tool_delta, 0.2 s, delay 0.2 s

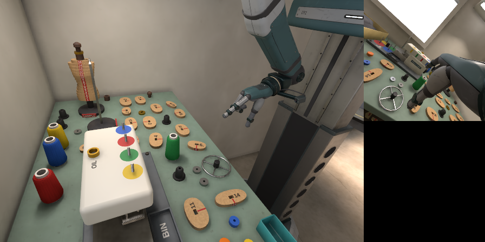R 200 301 493, -41 88 -22, -82 -47 -34, 72, tips 15 -12 123, 16 105 124, 6 44 74. Base. Camera 478, 4 54 84, 100 -7 0

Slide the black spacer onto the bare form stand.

R498481535t500500500i500500500m500500500
